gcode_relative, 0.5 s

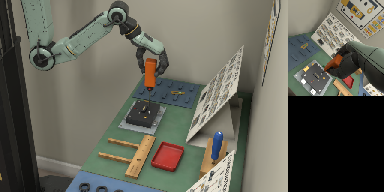R 496 45 236, 1 3 -100, 99 10 1, 36, tips 19 28 149, 27 83 150, 5 82 150, -16 77 145. Base. Camera 631 -1249 899, -10 85 -52, 99 14 4

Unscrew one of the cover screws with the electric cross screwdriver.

G91 G1 X-36.1 Y49.4 Z2.2 A0.0 B-0.1 C0.4 S20.8
